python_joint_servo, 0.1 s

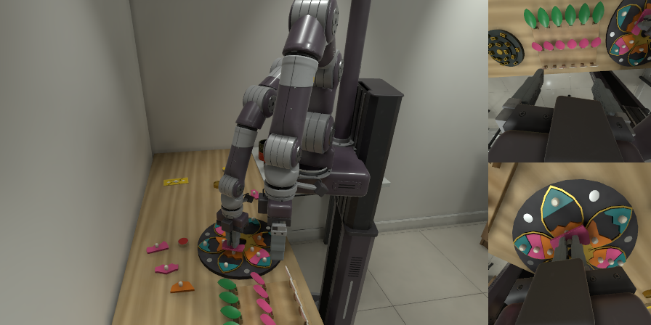R joints -59 52 48 55 0 26 -9, 280 170 866, 0 -1 -100, 93 -37 0, 12. L joints 70 -11 44 122 0 25 -69, 141 409 1097, 0 0 -100, 0 -100 0, 94. Torso joints 860. Base. Camera 161 970 1574, 9 -89 -45, -99 -10 0
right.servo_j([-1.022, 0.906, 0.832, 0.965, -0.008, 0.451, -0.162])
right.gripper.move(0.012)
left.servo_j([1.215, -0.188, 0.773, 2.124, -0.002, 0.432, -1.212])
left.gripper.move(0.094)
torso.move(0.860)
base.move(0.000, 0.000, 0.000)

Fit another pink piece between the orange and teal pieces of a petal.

right.servo_j([-1.047, 0.996, 0.752, 0.877, 0.001, 0.523, -0.168])
right.gripper.move(0.008)
left.servo_j([1.215, -0.188, 0.773, 2.124, -0.002, 0.433, -1.213])
base.move(0.000, 0.000, -0.001)
